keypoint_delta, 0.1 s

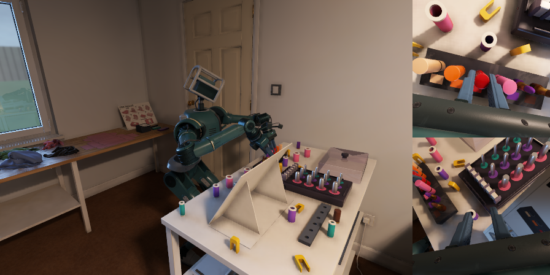R 298 420 1056, 59 77 24, 37 1 -93, 33. L 409 511 1337, 30 93 -23, -64 1 -77, 23. Base. Camera 603, -1 30 96, 100 3 0

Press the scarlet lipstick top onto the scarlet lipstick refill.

R500500500501501500500500500 L500507500506500507494500492
